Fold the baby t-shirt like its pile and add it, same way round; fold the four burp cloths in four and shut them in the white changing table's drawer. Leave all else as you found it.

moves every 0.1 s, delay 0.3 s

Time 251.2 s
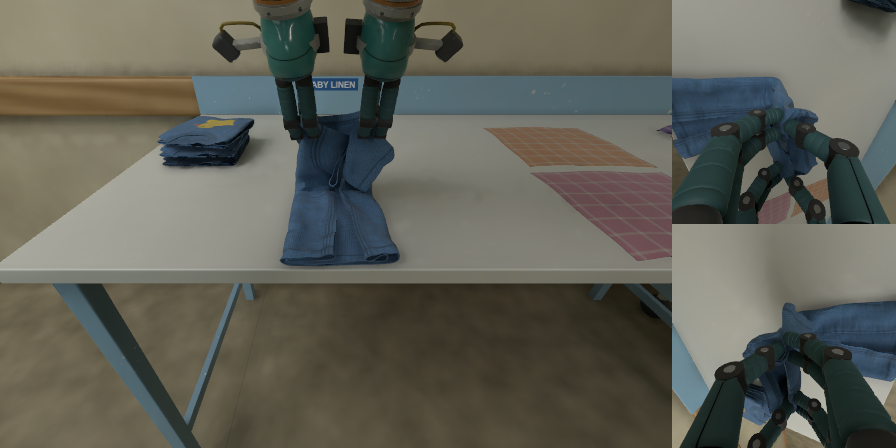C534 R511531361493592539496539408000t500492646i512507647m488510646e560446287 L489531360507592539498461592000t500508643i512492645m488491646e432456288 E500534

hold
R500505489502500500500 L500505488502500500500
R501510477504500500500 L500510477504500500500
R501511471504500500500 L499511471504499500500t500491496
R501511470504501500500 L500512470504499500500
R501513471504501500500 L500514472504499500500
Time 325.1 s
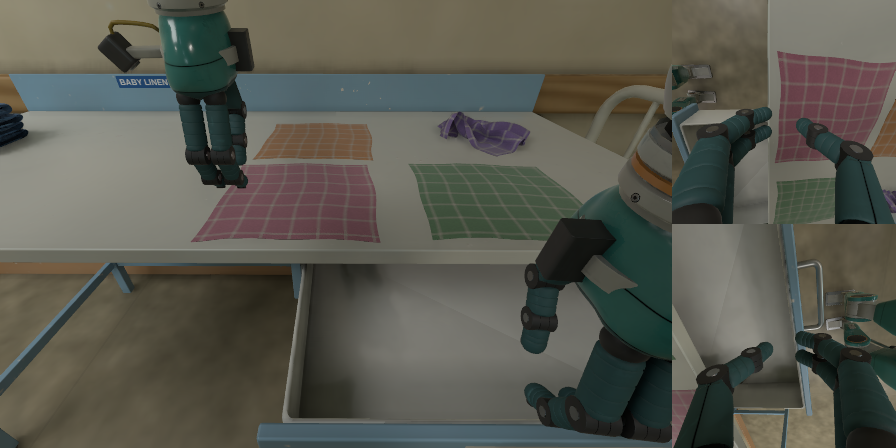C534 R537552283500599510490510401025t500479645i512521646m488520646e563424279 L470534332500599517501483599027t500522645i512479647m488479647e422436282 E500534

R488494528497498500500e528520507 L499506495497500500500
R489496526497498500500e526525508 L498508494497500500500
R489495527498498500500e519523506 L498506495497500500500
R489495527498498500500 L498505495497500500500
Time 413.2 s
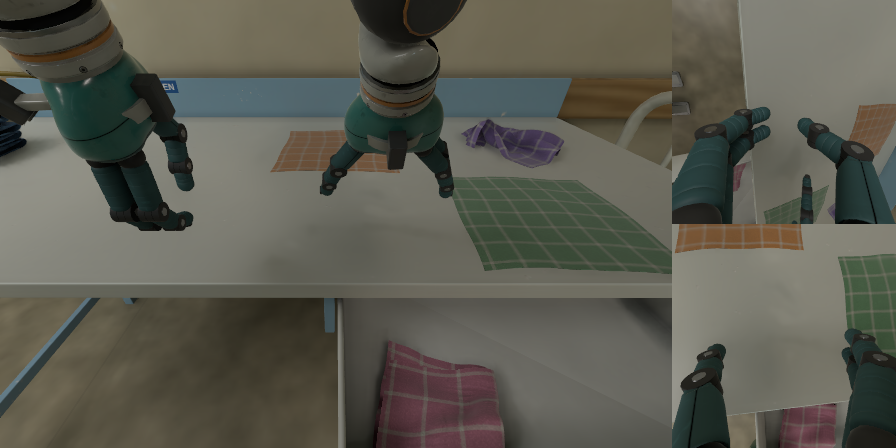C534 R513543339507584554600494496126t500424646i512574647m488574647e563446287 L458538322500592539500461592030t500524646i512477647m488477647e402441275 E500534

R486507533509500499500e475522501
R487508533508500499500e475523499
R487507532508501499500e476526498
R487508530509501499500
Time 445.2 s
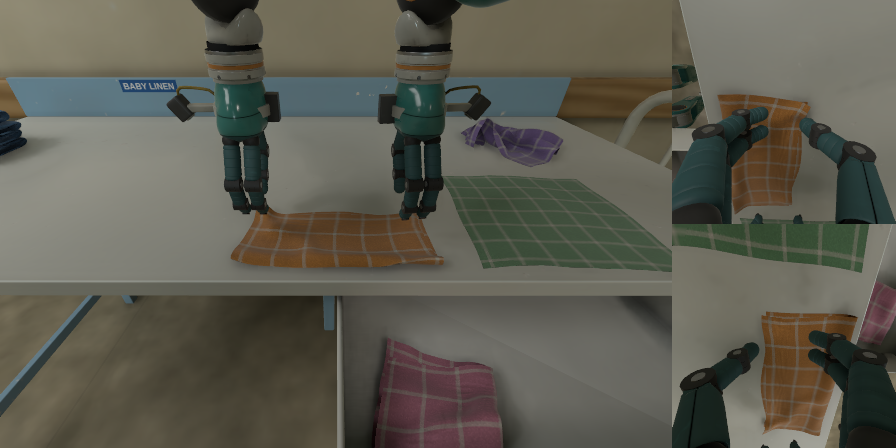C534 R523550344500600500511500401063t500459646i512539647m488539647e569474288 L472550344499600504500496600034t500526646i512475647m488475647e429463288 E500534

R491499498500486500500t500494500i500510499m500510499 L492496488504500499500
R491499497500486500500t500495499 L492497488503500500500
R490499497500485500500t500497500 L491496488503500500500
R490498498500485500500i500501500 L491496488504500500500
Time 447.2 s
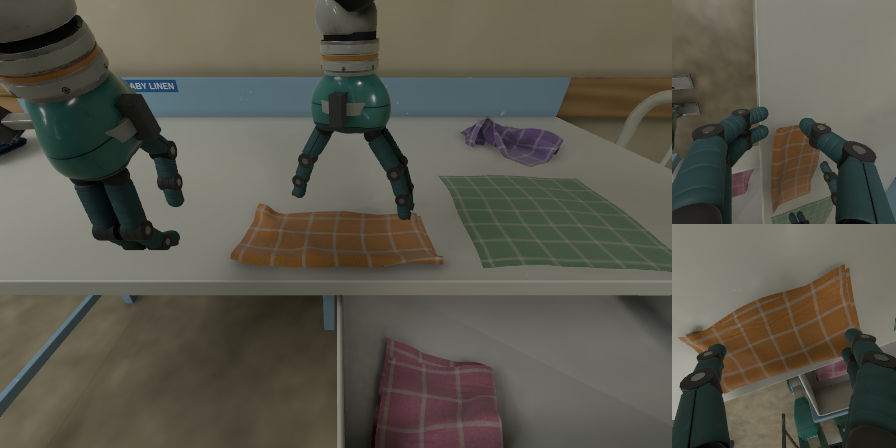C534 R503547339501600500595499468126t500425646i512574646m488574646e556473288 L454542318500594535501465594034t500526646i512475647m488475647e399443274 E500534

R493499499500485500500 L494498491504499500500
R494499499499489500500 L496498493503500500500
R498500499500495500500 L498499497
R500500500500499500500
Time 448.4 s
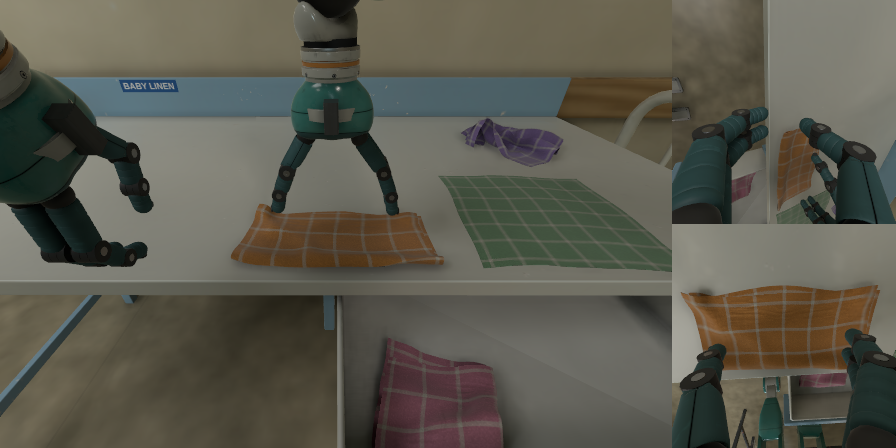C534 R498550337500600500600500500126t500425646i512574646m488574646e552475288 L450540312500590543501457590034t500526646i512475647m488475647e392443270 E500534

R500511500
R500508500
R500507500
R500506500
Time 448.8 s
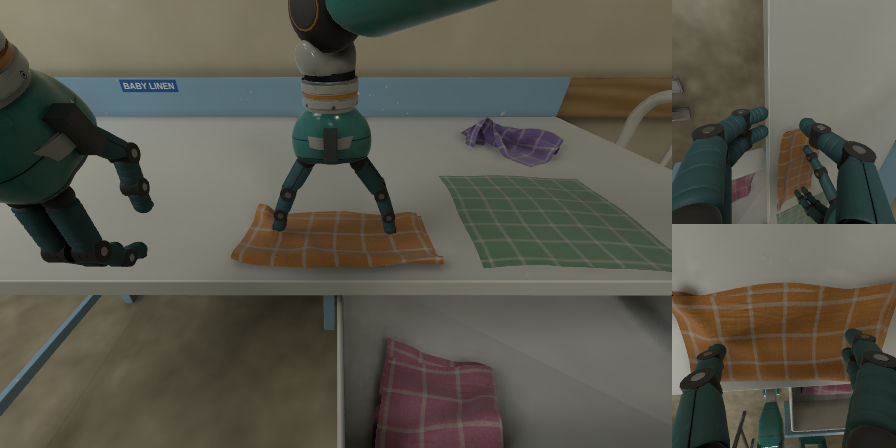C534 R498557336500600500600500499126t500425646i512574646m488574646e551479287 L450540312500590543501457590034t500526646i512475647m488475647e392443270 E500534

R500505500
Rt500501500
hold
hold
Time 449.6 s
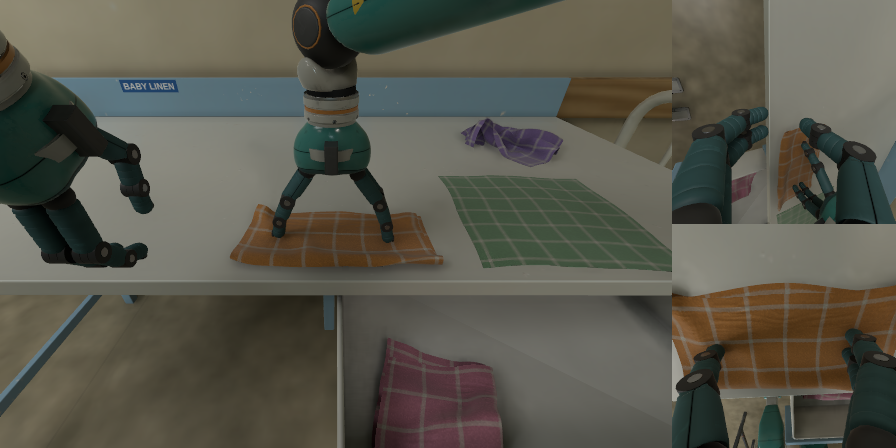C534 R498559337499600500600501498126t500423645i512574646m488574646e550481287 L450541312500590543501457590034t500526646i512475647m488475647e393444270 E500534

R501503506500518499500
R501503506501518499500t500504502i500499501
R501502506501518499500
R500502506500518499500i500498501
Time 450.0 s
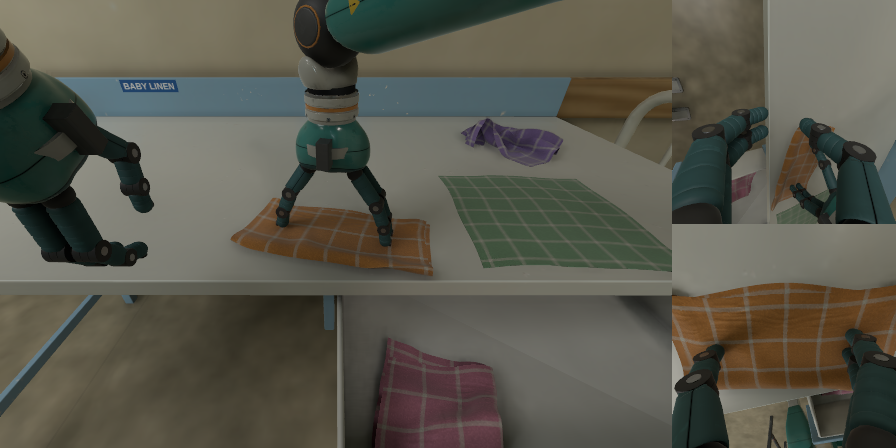C534 R498559339499600500597501474126t500424645i512575646m488574646e548481287 L450540312500590543501457590034t500526646i512475647m488475647e392443270 E500534

R500503505500518499500m500499501
R501503504500519499500
R501503503500518499500
R501503501500518499500
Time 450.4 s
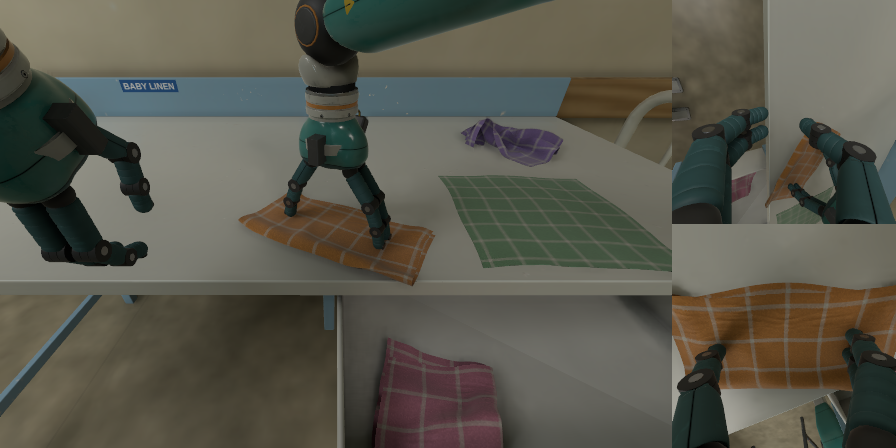C534 R498559342499600500587501450126t500425645i512575647m488575646e545481286 L450540312500590543501457590034t500526646i512475647m488475647e392443270 E500534

R501503500500518500500i500498500m500498500
R501503500500518500500
R501503499499518500500
R500503499500518499500m500498501
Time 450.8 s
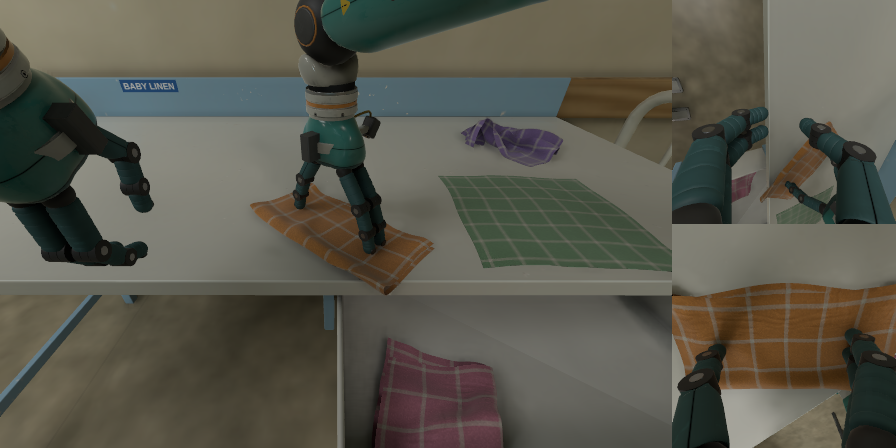C534 R498559343499600501570501429126t500425646i512574647m488575647e543482286 L450540312500590543501457590034t500526646i512475647m488475647e393443270 E500534

R501503499500518499500
R501503499500518500500
R501503499500518500500i500500501
R501503499500518500500
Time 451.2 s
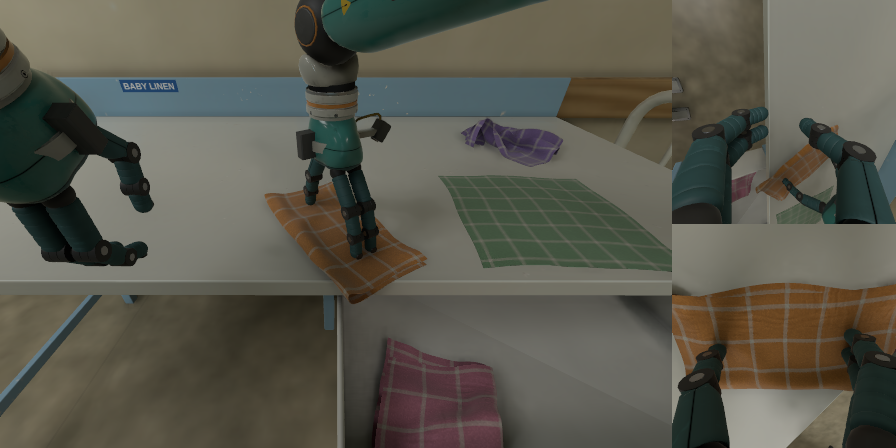C534 R498559343500600501550501413126t500425646i512573646m488574646e543482286 L450540312500590543501457590034t500526646i512475647m488475647e393443270 E500534

R501503499500518500500t500501501
R501503499500518500500
R500503499500519500500
R500503499500517500500t500501500
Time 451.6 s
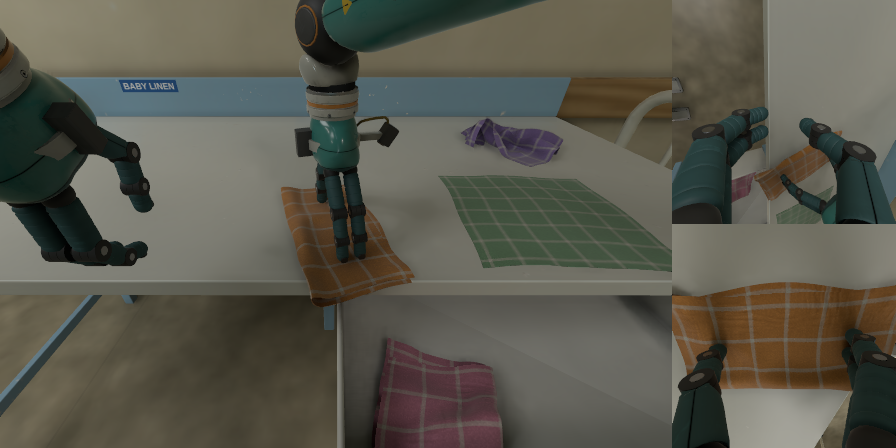C534 R498559343500600501526501403126t500426646i512575647m488574647e544481286 L450540312500590543501457590034t500526646i512475647m488475647e392443270 E500534

R500503499500511500500
hold
Ri500498500
hold
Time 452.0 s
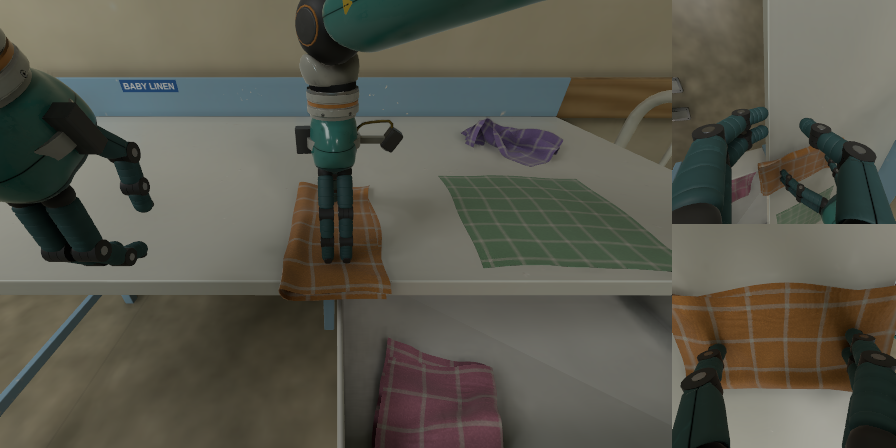C534 R498559342500600501502501400126t500425646i512575647m488574647e544481286 L450540312500590543501457590034t500526646i512475647m488475647e392443270 E500534

R500502500t500505500i500494500m500495500
R500496500
R500488500t500503500i500499500m500499500
R500483500t500504501i500496501m500497501
R501483499t500507502i500494502m500494502
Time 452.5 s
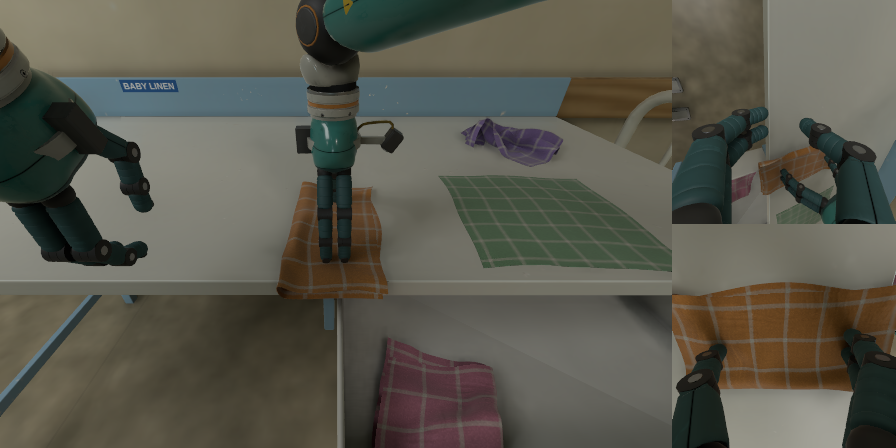C534 R499559342500600500500500400126t500427646i512571647m488572647e544481286 L450540312500590543501457590034t500526646i512475647m488475647e392443270 E500534

R503490496502500500500t500502500i500497500m500497500
R505494493504500501500
R506496492504500502500t500503500i500498500m500498500
R507496491504500502500t500502499i500497499m500497499
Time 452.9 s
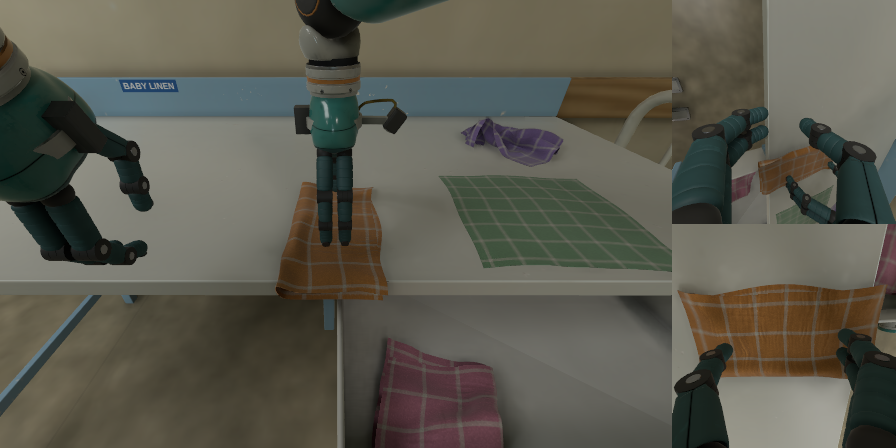C534 R499552342500600501500501400116t500434647i512566648m488567648e547477287 L450540312500590543501457590034t500526646i512475647m488475647e392443270 E500534

R507496491504500502500t500503499
R508495490505501501500t500502499i500497499m500497499
R508495490505501501500t500503500i500496500m500496500
R508494490504500502500i500495500m500495500 L501501500
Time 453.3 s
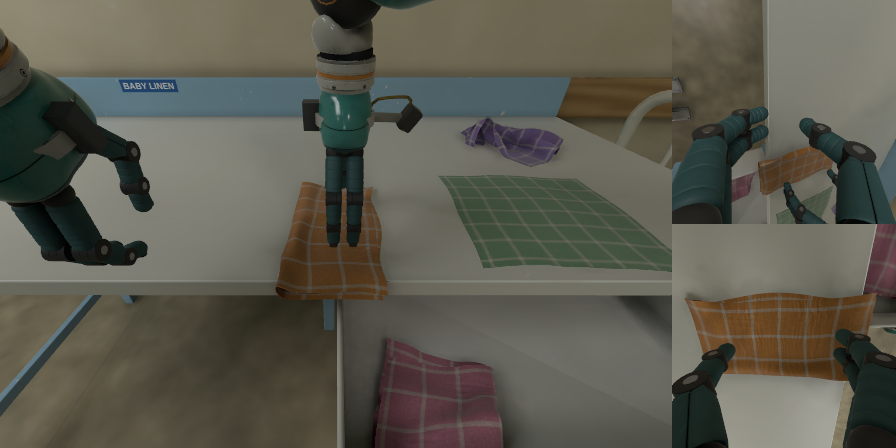C534 R501550339497600508500508400111t500436646i512563647m488564647e558474288 L450540312500590543501457590034t500526646i512475647m488475647e392443270 E500534

R508494490504500502500t500503500i500495500m500495500 L507502499502499499500
R507495490504500502500t500507500i500495500m500495500 L513504498503499499500e509505508
R506496490504500502500t500503500i500495500m500495500 L516505497504500499500e511506510
R506496489504500501500t500505500i500495500m500495500e514491497 L518504497504500499500e511508510
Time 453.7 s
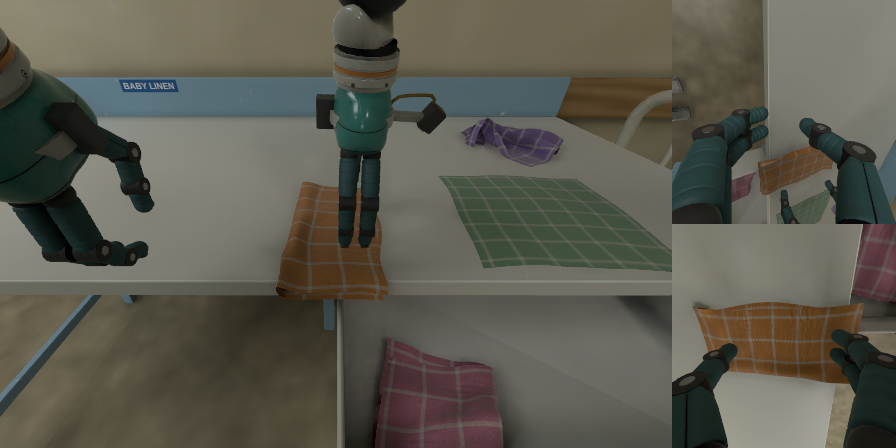C534 R505547335495599516498516401104t500438646i512559647m488559647e569471288 L450540312500590544500456590034t500526646i512475647m488475647e393443270 E500534

R506497489505500501500t500502500i500495500m500495500 L519505497503500498500e512510511
R505496489505500501500t500506500i500495500m500495500 L520504498504500498500e513510511
R504500488504500502500t500502500i500495500m500495500 L520506497504500498500e514512511
R503499488505500502500t500506500i500495500m500495500 L520504497504500498500
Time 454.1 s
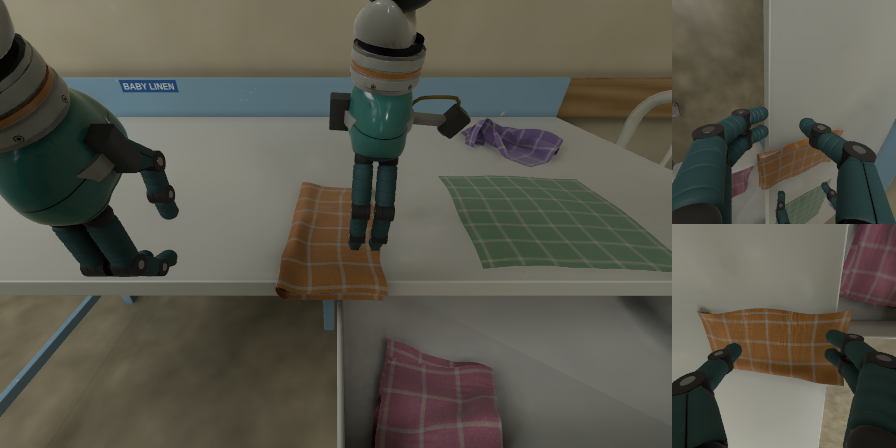C534 R507545330493597523498523403092t500444646i512553646m488554646e576468287 L458542311501587548499452587034t500526646i512475647m488475647e397447274 E500534

R502502486507501501500t500504500i500495500m500495500 L520505497503500499500
R501503484509501500500t500507500i500495500m500495500 L521505497503500499500
R501504482510501499500t500502500i500495500m500495500 L520506497504500498500
R500505481510501500500t500501500i500497500m500497500 L519506498504500498500e517512509
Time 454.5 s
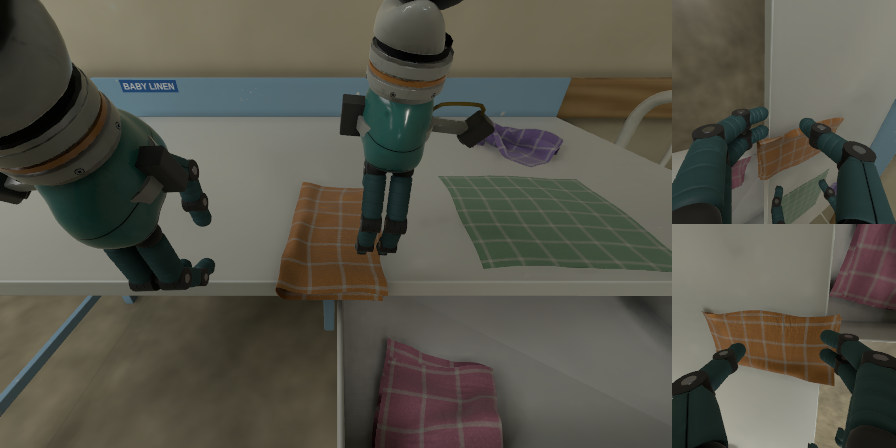C534 R509544325490595531497531405081t500449646i512547646m488548646e582466286 L466544310504584553498447585034t500526646i512475647m488475647e403451278 E500534

R500507480510501500500i500497500m500497500 L518506498504499499500
R500508480511501500500t500507500i500495500m500495500 L518506498504500499500
R500509481511501500500t500510500i500495500m500495500e495512500 L516507498503500498500
R499509483510501500500t500511500i500495500m500495500 L514507498503500498500
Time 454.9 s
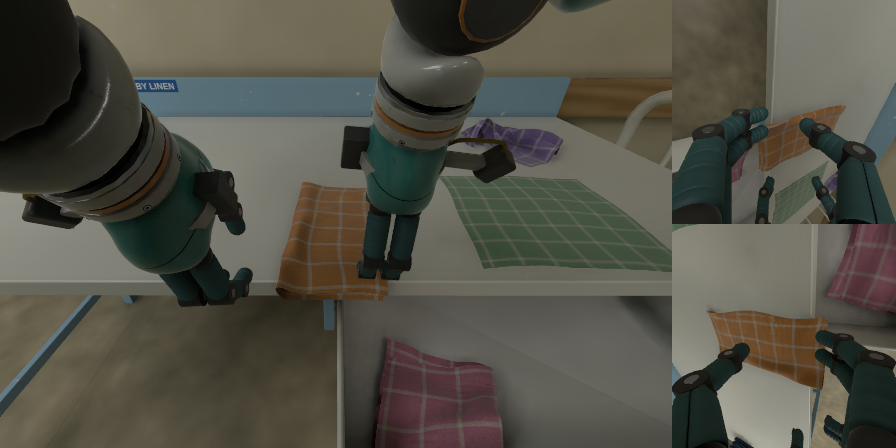C534 R509546317491589545495544410073t500452646i512542646m488543646e584467285 L475547309505581558496442582034t500526646i512475647m488475647e410457283 E500534

R499509488510501500500t500505499i500495500m500495500 L512507498504500498500
R500510492510501500500t500505499i500495500m500495500 L511508499504500499500
R500510495t500505500i500495500m500495500 L509509500
R499511498502500499500i500495500m500495500 L508511500e511509503
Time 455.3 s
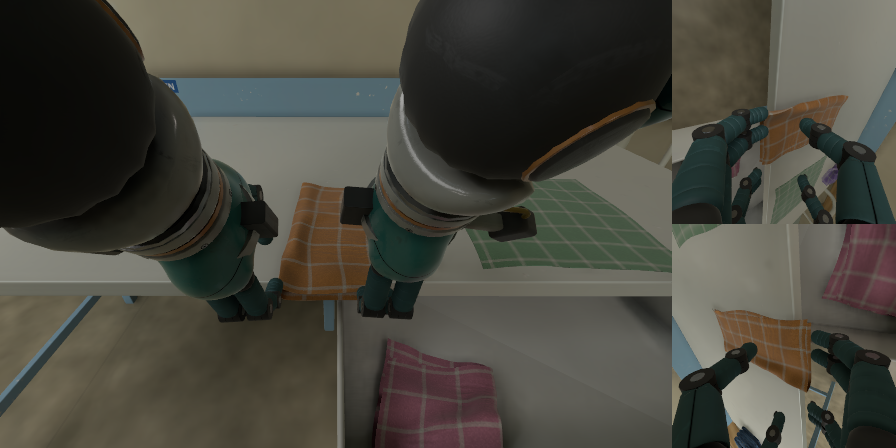C534 R509550310492581558494558419058t500462646i512537646m488538646e583473285 L482550309507578562495438578034t500526646i512475647m488475647e416463285 E500534

R498513500t500504500i500495500m500495500 L507513499e510509502
R497514500t500502500i500499500m500499500 L507515500e508512502
R498512500t500506499i500496499m500496499 L505514500e506511501
R499512500t500501500i500499500m500499500 L503513500e504510500
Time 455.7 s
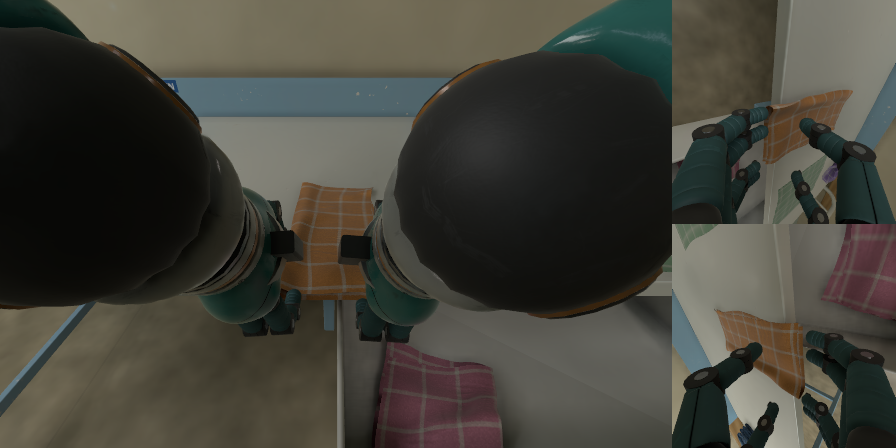C534 R509555308493576564493564423047t500468645i512531647m488532647e581479285 L486554308507576564494436577034t500526646i512475647m488475647e421468286 E500534

R499510501t500504500i500496500m500496500 L502509502e502507500
R499509502t500502501i500498501 L501509502e501506500
R500508503t500502500i500499500m500499500 L500508503e501505500
R500506505t500506498i500496499m500496499 L500506505e501503499
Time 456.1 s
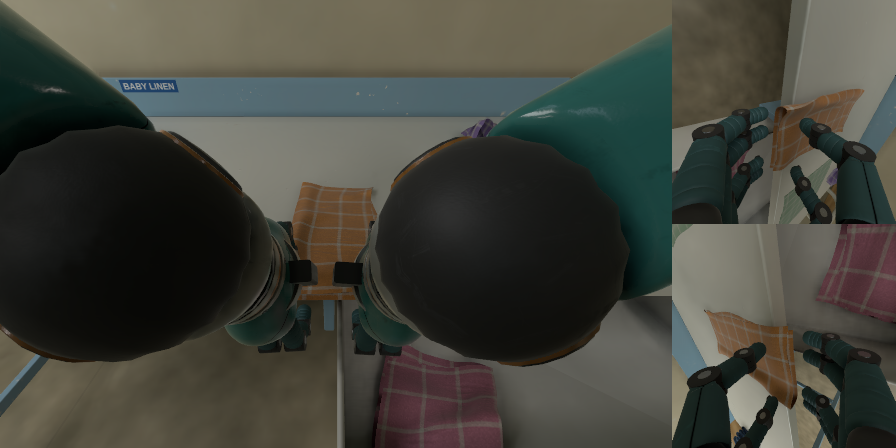C534 R508560309493576564493564423040t500471645i512528646m488529646e579483284 L488560309507576564494436577034t500526646i512475647m488475647e424473287 E500534

R500506504t500500499i500499500m500499500 L500506504e501504499
R500505503t500499500 L501505503500500499500e500504500
L500504501
R500502501t500499501
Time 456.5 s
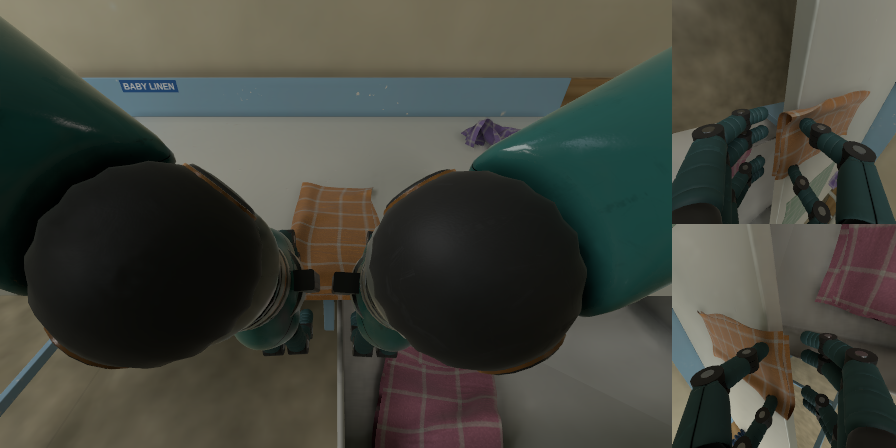C534 R508563310493576564493564423033t500476644i512525646m488526646e578485284 L488563310507576564494436577034t500526646i512475647m488475647e425475287 E500534

Rt500500501 L500500501
hold
Rt500501501
Lt500500499
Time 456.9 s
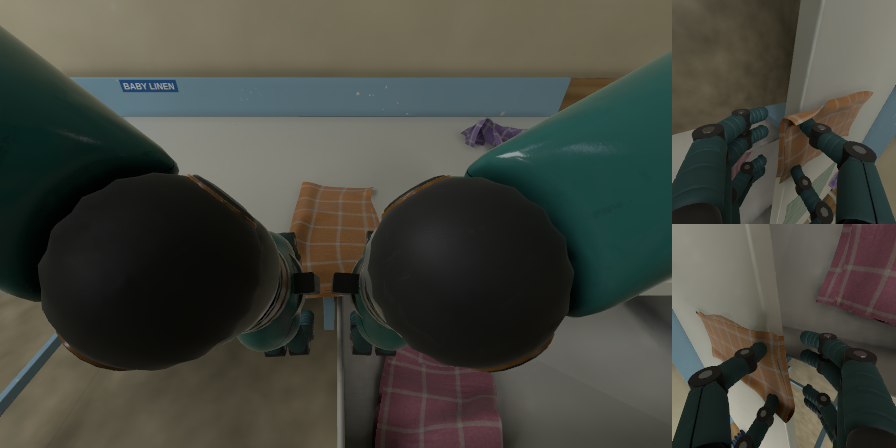C534 R508564311493576564493564424037t500472645i512526647m488526646e578486284 L488564311508576564494436577035t500526646i512475647m488475647e425476287 E500534

Rt500502500i500499500 Lt500497499i500502499m500502499
R500500501t500506498i500496499m500497499 L500499501t500493498i500505499m500505499
Rt500507499i500495500m500496500 L500498502t500496500i500505500m500505500
R500499502t500501500 L500498502t500498500i500502500m500502500
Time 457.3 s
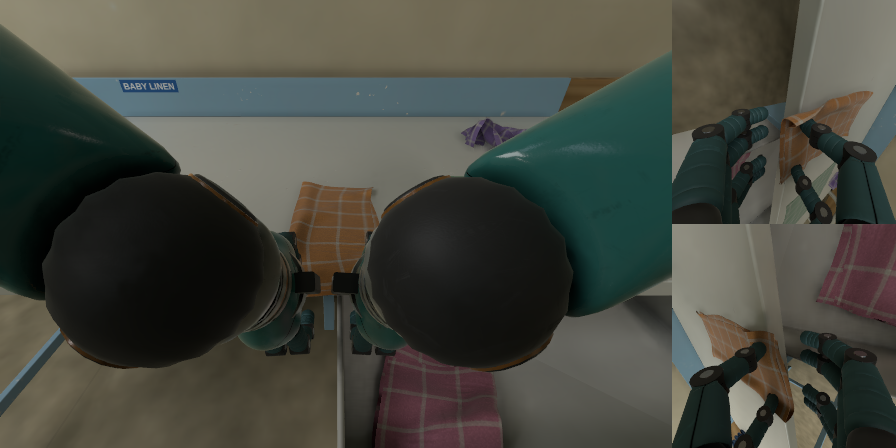C534 R508564311493576565493564424037t500471646i512526647m488526646e578486284 L488564311508576564494436577034t500526645i512475647m488475647e425476287 E500534

R501499502i500496500m500497501 L499498502t500499501i500502501m500502501
R501498502i500496500m500496501 L499497502t500499500i500501500m500501500
Ri500495500m500496500 L500497501t500496499i500504499m500504499
R500497501i500496500m500495500 L500498501t500496500i500505500m500505500
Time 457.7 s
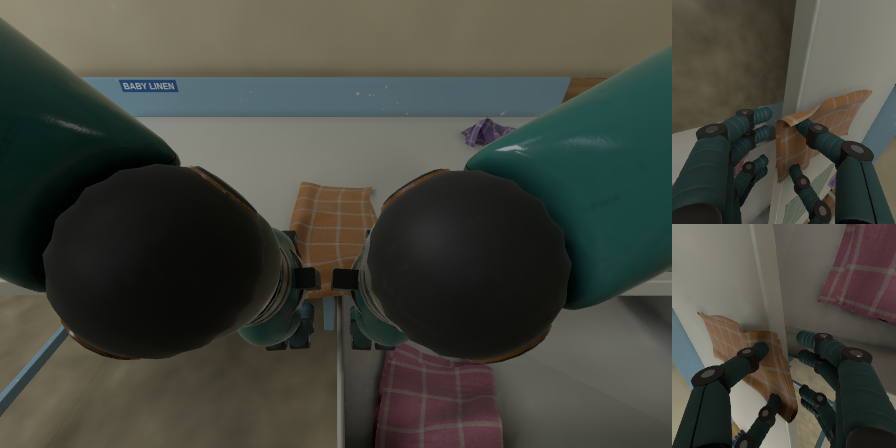C534 R508563311493576564493564423031t500474646i512521646m488523646e578485284 L488563311508576564494436577026t500522645i512479646m488479646e425475287 E500534

R500497500i500495500m500495500 L500497501
R500496500i500495500m500495500 L500496501t500497501i500504501m500504501
R500496501i500495500m500495500 L500496500t500496500i500505500m500505500
R500495501i500495500m500495500 L500496500t500495500i500505500m500505500
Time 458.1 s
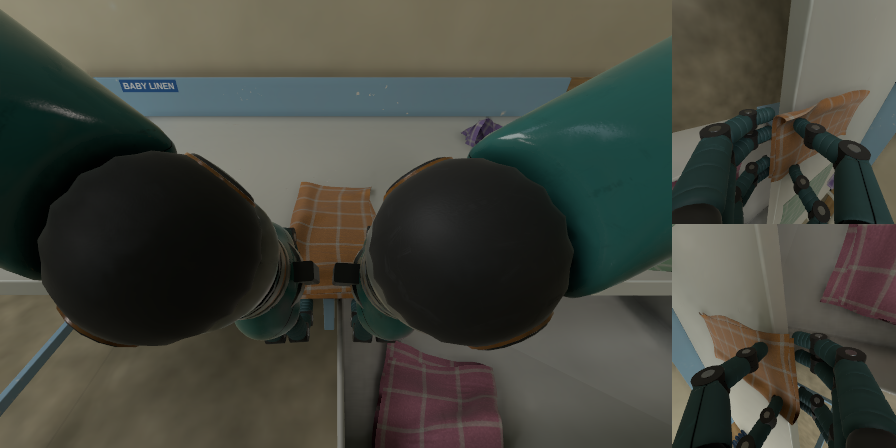C534 R508562312493576564493564423027t500473646i512516646m488518647e578484284 L488562312508576564494436577019t500519645i512483646m488483646e424475287 E500534

R500493500498500500500i500495500m500495500 L500493500498500500500t500495500i500506500m500506500
R500491498496499500500i500495500m500495500e503487502 L500490498496500501500t500496500i500505500m500505500
R500488495494499501500i500495500m500494500e504484502 L500488495494501501500t500495500i500506500m500506500
R501487494493500500500i500495500m500494500e505485501 L500488494493501500500t500495500i500506500m500506500
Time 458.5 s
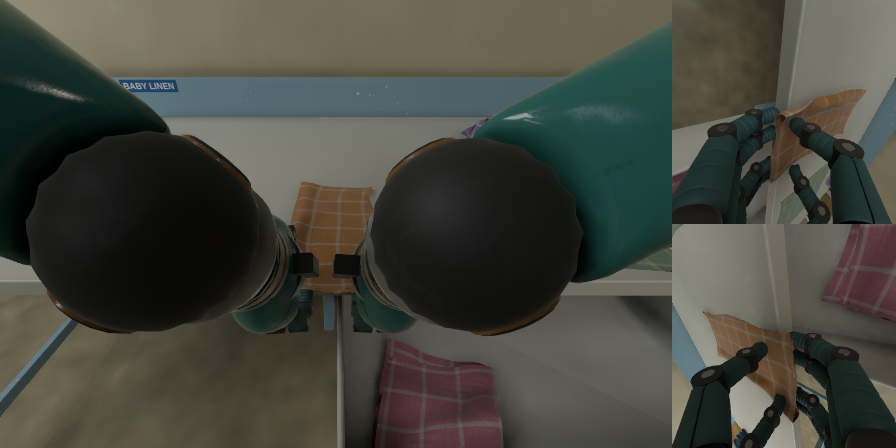C534 R508560312493577564493564423021t500473646i512510647m488512647e579483284 L488560312508576564494436577009t500514645i512488647m488488647e424473287 E500534

R500487494493500500500i500495500m500494500e504486501 L500487494493501500500t500495500i500506500m500506500
R500487494493499500500i500495500m500494500 L500486494493501500500t500495500i500506499m500506499
R500486493493499500500t500504499i500498499m500498499 L500486493493500500500t500494499i500506499e497481499
R500484491492499500500t500508498i500496498m500496498 L500485491492500500500t500495498i500505498
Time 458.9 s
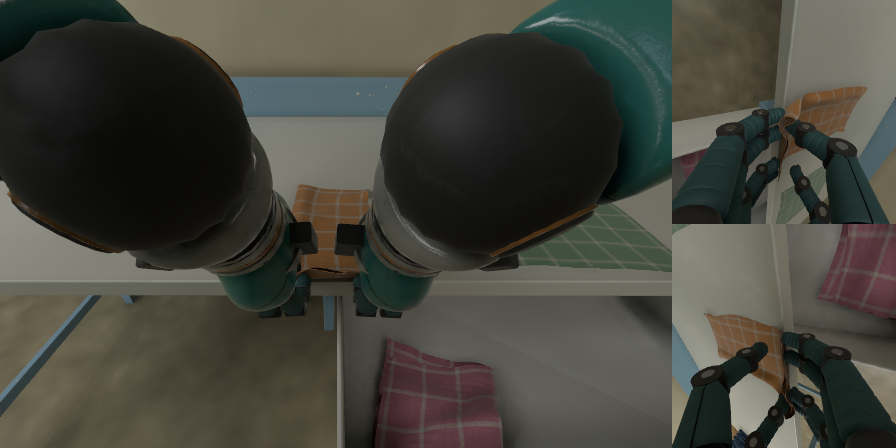C534 R508555310492582557494557418015t500473646i512505647m488506647e581478285 L488555310508582557495443582000t500509646i512494647m488494647e422467287 E500534

R500484489491499500500t500505500i500498500m500498500 L500484490491501500500t500491496i500509496m500508497
R500484489491500500500t500504501 L500484489491501500500t500487494i500512495m500512495
R500484490491500500500t500503501 L500484490491501500500t500486493i500512494
R500485492491499500500t500505500 L500485492491501500500
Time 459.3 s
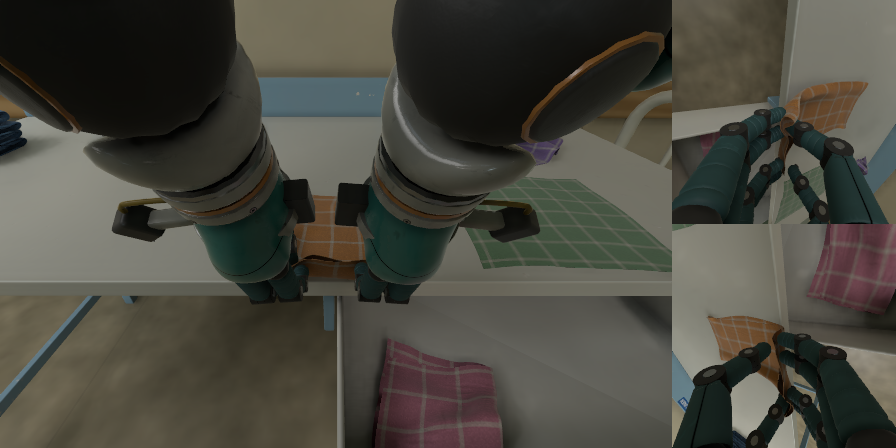C534 R508549306491588547495547412005t500478645i512500646m488501646e583471285 L488549306509588547495453588000t500509647i512495648m488495648e420459286 E500534

R500488495492499500500t500505500 L499487495492501501500
R500489498493499500500t500505500 L500489497493501501500t500487494e499486497
R500490499493500500500t500505500 L500491499493501500500e499487497
R500491500493500500500t500506500 L499491500493500500500
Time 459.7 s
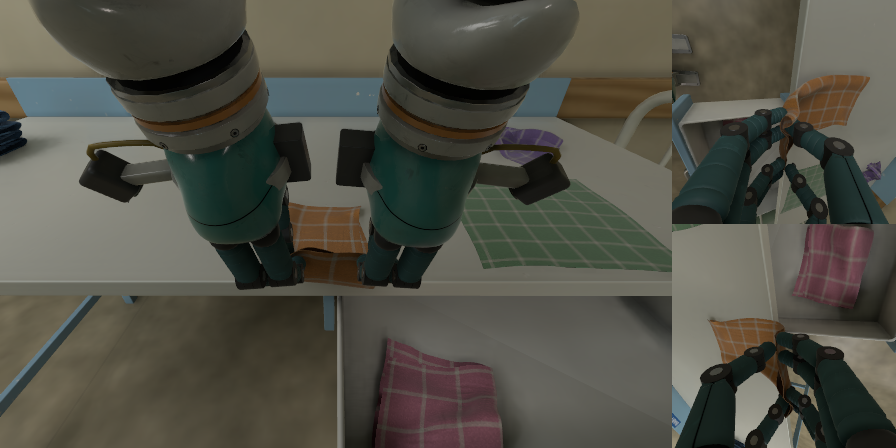C534 R508542302491593535496535406000t500483645i512500647m488500647e585465285 L488542302509593535497465594000t500508646i512496648m488496648e418452285 E500534

R500492502493499500500t500507499 L499492502493500500500
R500491506493499500500t500503499e500491500 L500492506494501500500
R500492510493500500500t500507497i500494498m500494497e499491500 L500491511494501500500
R500492515493500500500t500511495i500491496m500490495 L501491515493501500500
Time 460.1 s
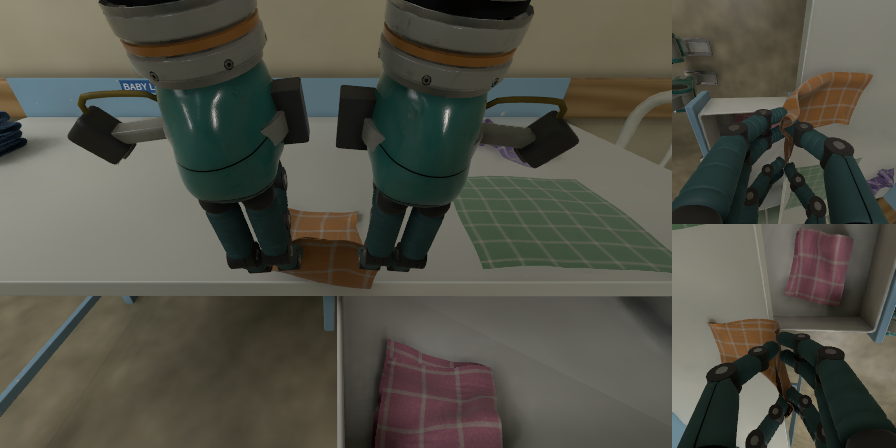C534 R508538301490596525497525403000t500486647i512502647m488502648e586462284 L488538301509596525498475597000t500508646i512496648m488496648e417447283 E500534

R500491519494499500500t500514494i500490495m500489494 L501491519493501500500
R500493521494499500500 L500493521494500500500
R500493521493499500500 L500494521494500500500
R500494518493499500500t500513494 L500494519493501500500
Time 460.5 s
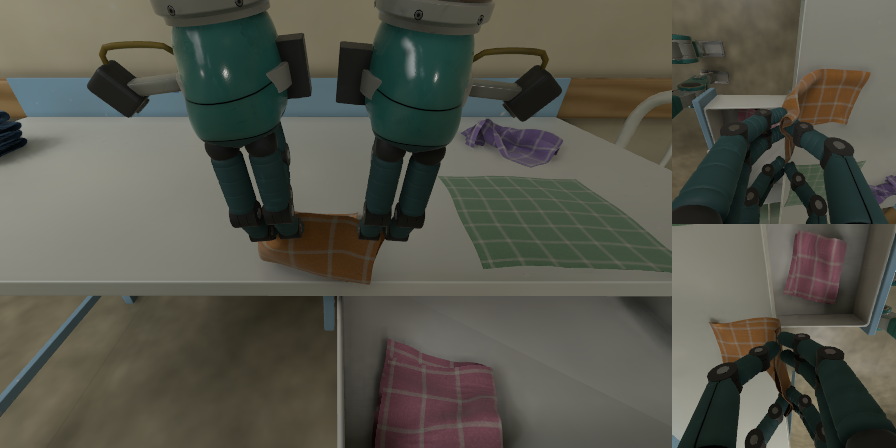C534 R508534306490598515498515401000t500486646i512501647m488503648e586459284 L488534306510598515499485599000t500508646i512496648m488496648e416446283 E500534

R500495513495500500500 L500495513495501500500
R500498506
hold
L500500500
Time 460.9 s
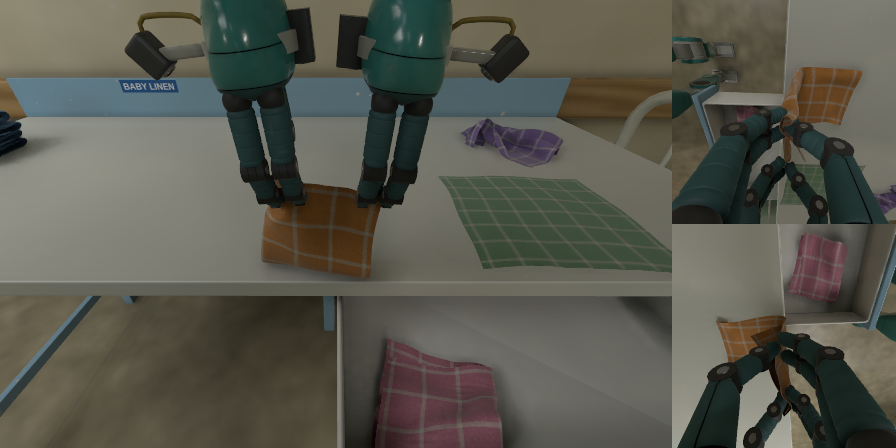C534 R508531314490599505500505400000t500487646i512501647m488503648e583459285 L488531315510599505500495600000t500508646i512496648m488496648e418448284 E500534

hold
hold
hold
hold
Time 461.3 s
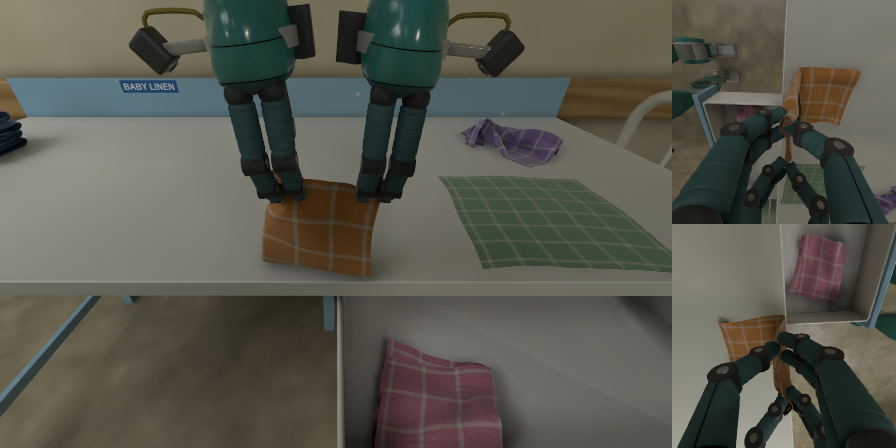C534 R508531315490599504499504400000t500487646i512501647m488503648e582459285 L488531315510599505500495600000t500508646i512496648m488496648e418448284 E500534

hold
hold
hold
hold
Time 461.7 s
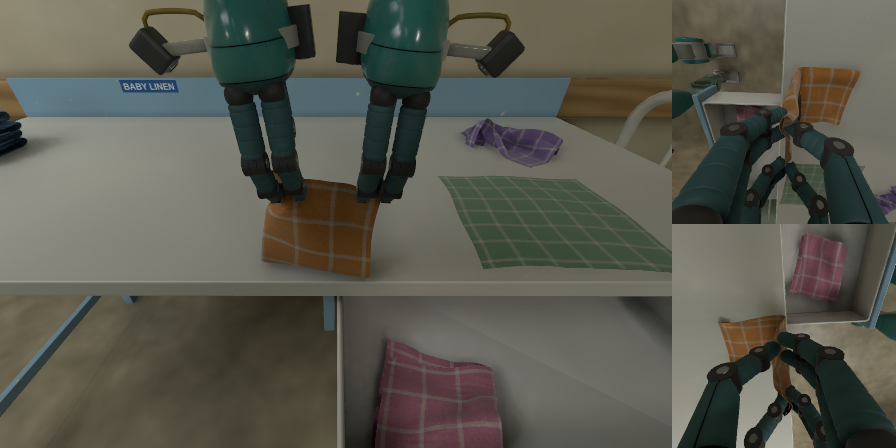C534 R508531315490599504499504400000t500487646i512501647m488503648e582459285 L488531315510599505500495600000t500508646i512496648m488496648e418448284 E500534

hold
hold
hold
hold
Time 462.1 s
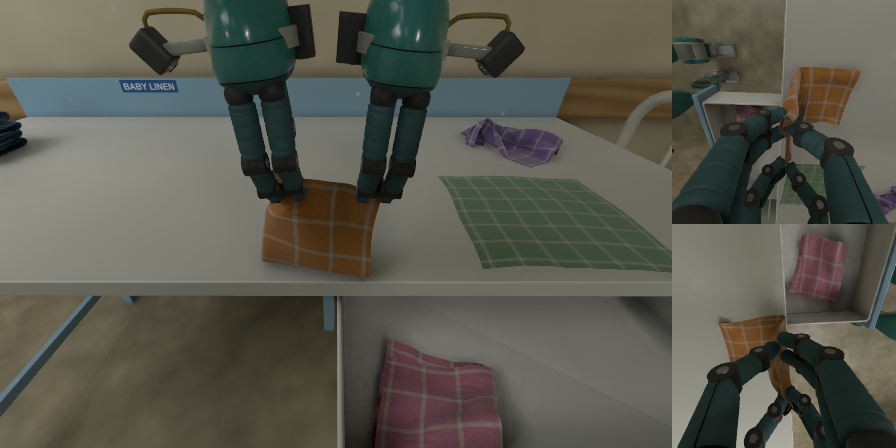C534 R508531315490599504499504400000t500487646i512501647m488503648e582459285 L488531315510599505500495600000t500508646i512496648m488496648e418448284 E500534

hold
hold
hold
hold
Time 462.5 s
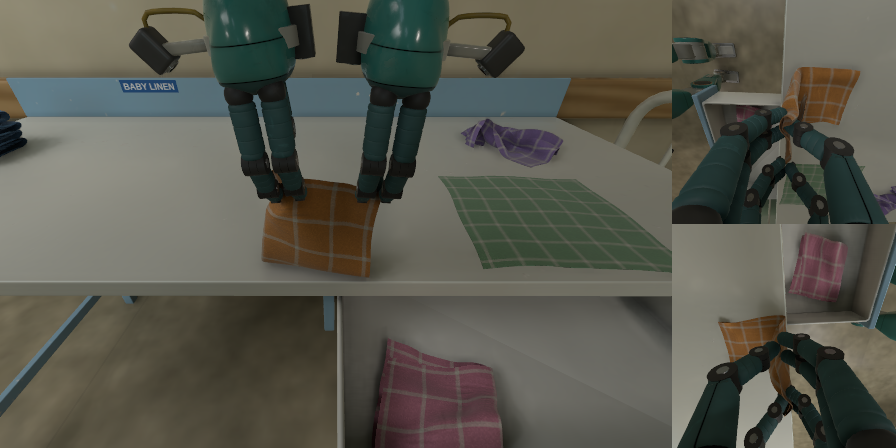C534 R508531315490599504499504400000t500487646i512501647m488503648e582459285 L488531315510599505500495600000t500508646i512496648m488496648e418448284 E500534

hold
hold
hold
hold
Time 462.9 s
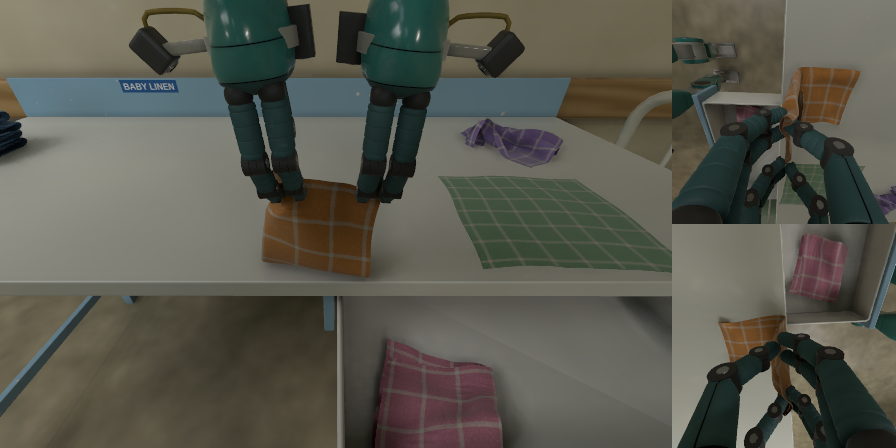C534 R508531315490599504499504400000t500487646i512501647m488503648e582459285 L488531315510599505500495600000t500508646i512496648m488496648e418448284 E500534

R498502508499500500500 L498502506499500500500
R496504516498500500500 L496504513498500500500
R495505519498499500500 L495505516497500500500
R495504520498499500500 L496505516
R495505520498500500500 L496506516498501500500
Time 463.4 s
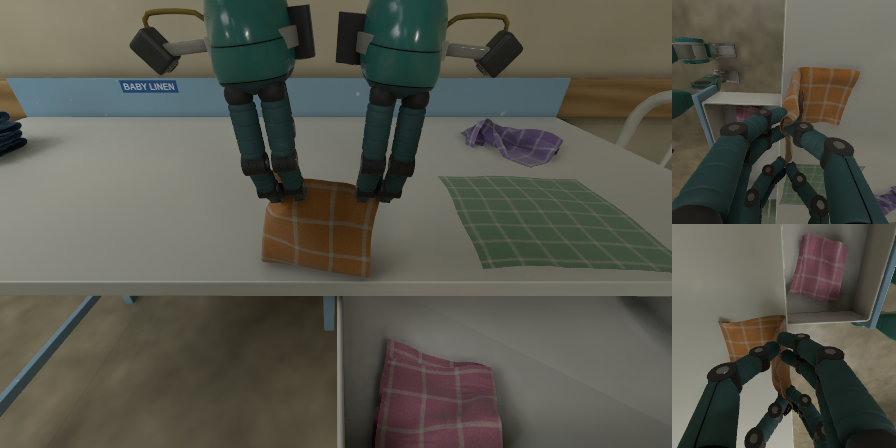C534 R508531316490599504499504400000t500487646i512501647m488503648e581459286 L488531316510599505500495600000t500508646i512496648m488496648e418448284 E500534

R495507519 L495507517
R495509519499500500500 L495509517499500500500
R495510519 L495511517
R494513518 L494514518
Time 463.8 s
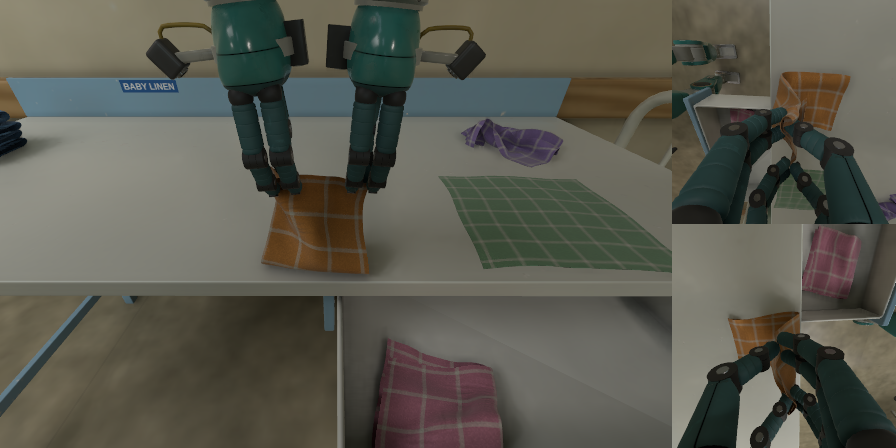C534 R506534325490600500500500400000t500487646i512501647m488503648e575463287 L486534323510600501501499600000t500508646i512496648m488496648e420452285 E500534

R494516517 L494516518
R496517517 L496517518
R497516517 L497517517
R498518517 L499518516
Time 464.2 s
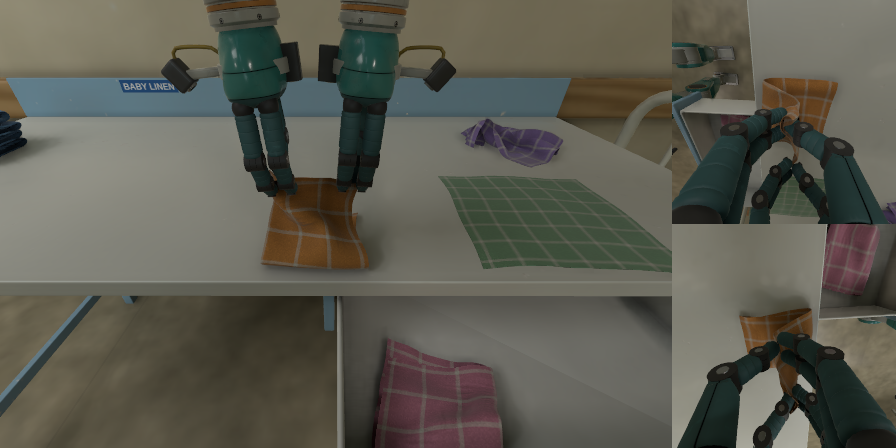C534 R503538333490600499500499400000t500487646i512501647m488503648e567467288 L483538331510600500501500600000t500508646i512496648m488496648e422457287 E500534

R499519517501500501500 L500519516
R500518515 L500518515
R500516513 L500516513
R499514509 L500513509
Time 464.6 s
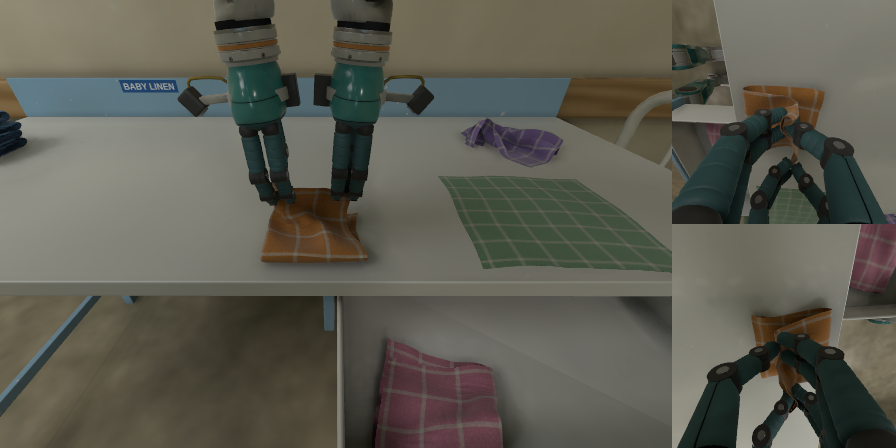C534 R502546340490600499500499400000t500487646i512501647m488503648e559473288 L482546338510600499501500600000t500508646i512496648m488496648e427464288 E500534

R499511506 L500510505m500511495
R500509504 L500506504
R500508503 L501505503
L500503502
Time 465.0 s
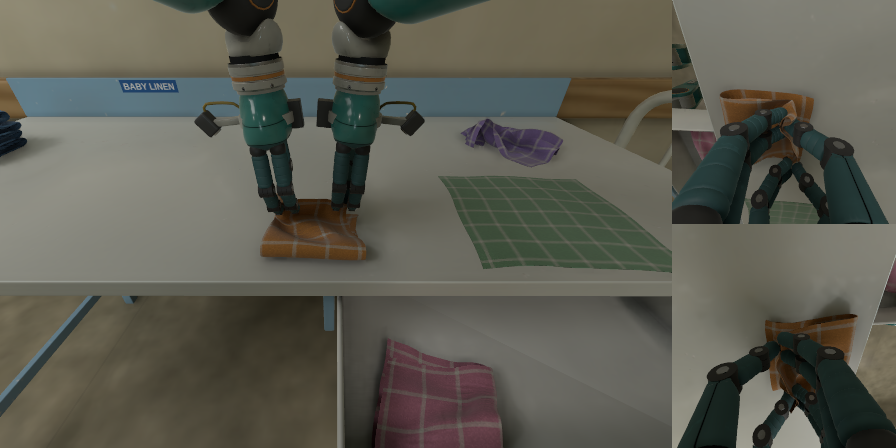C534 R502554346489599499500499400000t500487646i512501647m488503648e551478287 L482553344510600499501500600000t500508646i512496648m488496648e433471288 E500534

L500501501
hold
hold
hold
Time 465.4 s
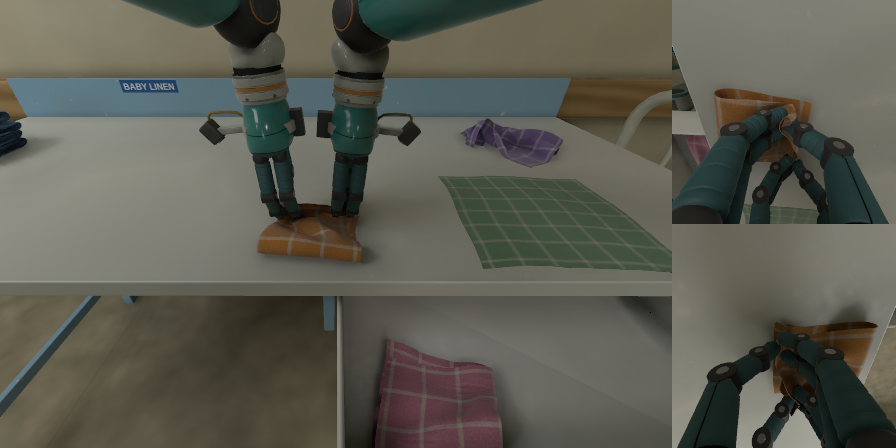C534 R502557347490599499500499400000t500487646i512501647m488503648e547481286 L482555345510600500501500600000t500508646i512496648m488496648e435473288 E500534

hold
hold
L501500499
hold
L500500500
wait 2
